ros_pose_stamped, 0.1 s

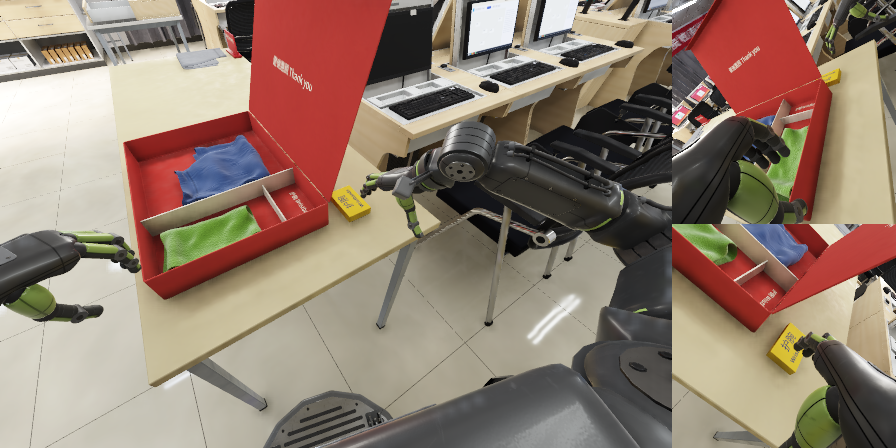R 433 -238 113, -5 -1 -100, 93 35 -6, 96, tips 15 -32 110, 21 126 110, 4 127 110, -13 127 107, -30 122 86. L 340 225 204, 20 -16 -97, -73 63 -26, 50, tips 15 -14 124, 21 -79 126, 4 -79 125, -13 -80 122, -27 -82 109. Base. Head -16 49. Camera 95 -21 522, 64 -18 -75, -28 -96 0
right_pose: {position: {x: 0.4330, y: -0.2379, z: 0.1126}, orientation: {x: -0.568, y: -0.822, z: 0.021, w: 0.018}}
right_gripper: {position: 0.0960}
right_thumb: {thumb_x: 0.0151, thumb_y: -0.0320, thumb_z: 0.1097}
right_index: {index_x: 0.0212, index_y: 0.1256, index_z: 0.1100}
right_middle: {middle_x: 0.0038, middle_y: 0.1268, middle_z: 0.1103}
right_ring: {ring_x: -0.0126, ring_y: 0.1273, ring_z: 0.1074}
right_little: {little_x: -0.0298, little_y: 0.1225, little_z: 0.0865}
left_pose: {position: {x: 0.3401, y: 0.2247, z: 0.2035}, orientation: {x: -0.412, y: 0.902, z: -0.117, w: 0.060}}
left_gripper: {position: 0.0502}
left_thumb: {thumb_x: 0.0152, thumb_y: -0.0141, thumb_z: 0.1244}
left_index: {index_x: 0.0210, index_y: -0.0793, index_z: 0.1255}
left_middle: {middle_x: 0.0040, middle_y: -0.0793, middle_z: 0.1254}
left_ring: {ring_x: -0.0127, ring_y: -0.0803, ring_z: 0.1219}
left_little: {little_x: -0.0274, little_y: -0.0823, little_z: 0.1094}
base: {forward: 0.0000, left: 0.0000, turn_left: 0.000}
head: {pan: -0.279, tilt: 0.849}

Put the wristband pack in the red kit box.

right_pose: {position: {x: 0.4555, y: -0.2339, z: 0.1014}, orientation: {x: -0.575, y: -0.818, z: 0.010, w: 0.012}}
right_thumb: {thumb_x: 0.0151, thumb_y: -0.0276, thumb_z: 0.1127}
right_index: {index_x: 0.0213, index_y: 0.1238, index_z: 0.1110}
right_middle: {middle_x: 0.0038, middle_y: 0.1262, middle_z: 0.1108}
right_ring: {ring_x: -0.0126, ring_y: 0.1254, ring_z: 0.1094}
right_little: {little_x: -0.0293, little_y: 0.1209, little_z: 0.0884}
left_pose: {position: {x: 0.3403, y: 0.2248, z: 0.2034}, orientation: {x: -0.412, y: 0.902, z: -0.118, w: 0.060}}
left_thumb: {thumb_x: 0.0153, thumb_y: -0.0140, thumb_z: 0.1244}
left_index: {index_x: 0.0210, index_y: -0.0795, index_z: 0.1255}
left_middle: {middle_x: 0.0039, middle_y: -0.0790, middle_z: 0.1254}
left_ring: {ring_x: -0.0128, ring_y: -0.0801, ring_z: 0.1219}
left_little: {little_x: -0.0275, little_y: -0.0830, little_z: 0.1093}
base: {forward: 0.0000, left: 0.0001, turn_left: 0.000}
